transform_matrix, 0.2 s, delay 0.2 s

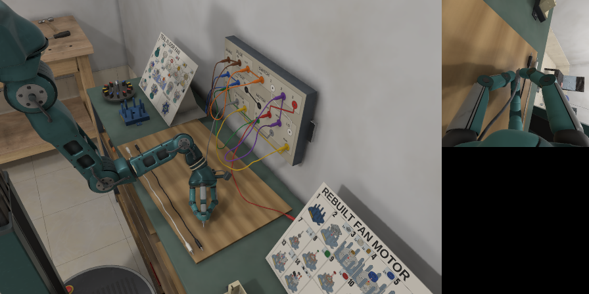R 431 -182 890, -33 -71 -63, -92 8 39, 7, tips 0 -9 153, 15 9 155, -8 4 153. Base. Camera 121 -834 1766, 38 67 -63, 88 -48 2
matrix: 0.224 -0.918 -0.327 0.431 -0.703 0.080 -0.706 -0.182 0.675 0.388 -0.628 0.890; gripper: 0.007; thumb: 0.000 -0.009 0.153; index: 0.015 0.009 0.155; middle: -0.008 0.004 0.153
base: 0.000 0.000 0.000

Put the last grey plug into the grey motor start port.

matrix: 0.224 -0.918 -0.327 0.425 -0.702 0.080 -0.707 -0.182 0.676 0.388 -0.627 0.906; gripper: 0.000; thumb: 0.000 -0.007 0.152; index: 0.008 0.005 0.152; middle: -0.003 0.002 0.151
